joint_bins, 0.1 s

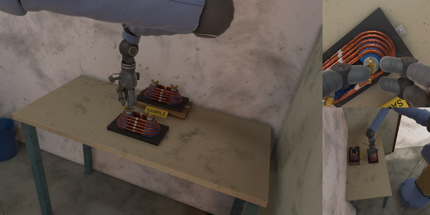R joints 69 77 -90 114 -73 -13 95, 554 -536 109, 0 0 -100, 86 51 0, 11, tips 0 -20 158, 15 14 160, -15 14 161. Torso joints 848. Base. Camera -435 -689 702, 86 0 -51, 5 -99 9

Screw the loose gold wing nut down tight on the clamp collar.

128 126 129 128 127 128 130 69 128 123 130 128 135 130 128 135 130 128 128 128 128
